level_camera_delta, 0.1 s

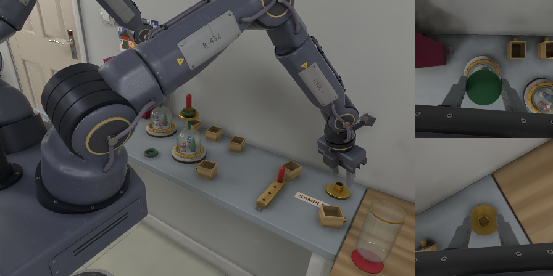R 372 500 686, 33 93 18, 50 0 -87, 40. L -150 417 1020, 17 96 21, 76 0 -64, 54. Base. Camera 556, 1 50 87, 100 -3 0

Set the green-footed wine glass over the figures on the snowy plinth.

R500512501500501500500 L500501500500500500515 B500500500
